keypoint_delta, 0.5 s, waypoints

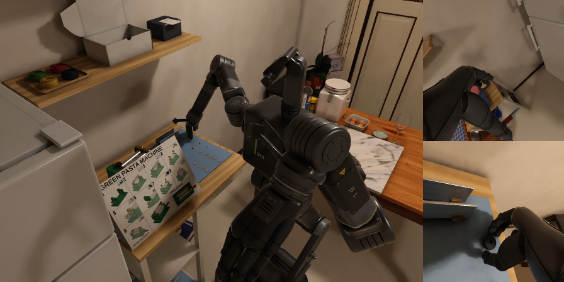R -140 1061 1445, 0 100 0, -23 1 97, 36, tips 15 21 124, 24 72 125, 6 72 125, -10 40 66, -22 39 60. L 58 467 297, 0 100 0, 77 0 63, 96, tips 15 12 123, 21 -106 124, 4 -106 125, -13 -107 122, -28 -104 102. Base. Camera 1090, -1 61 79, 100 2 0

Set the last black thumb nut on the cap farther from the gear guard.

R501503500495500516503499483t500510500i500489500m500489500r500500500l500500500 L500500500 B500500500
